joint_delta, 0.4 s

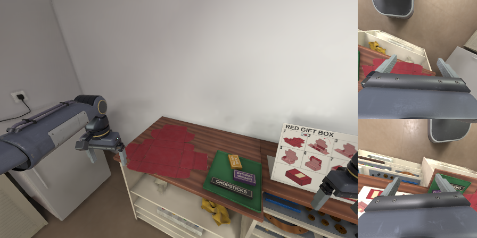R joints 19 -3 0 91 -19 86 -18, 340 -412 1024, 0 0 -100, 0 100 0, 96. L joints -4 8 -4 83 -20 90 -1, 418 316 1043, 0 0 -100, 0 100 0, 110. Torso joints 403. Base. Head 6 29. Camera 62 10 1443, 87 10 -49, 11 -99 0

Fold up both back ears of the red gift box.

R424501585583495474680438 B500500500
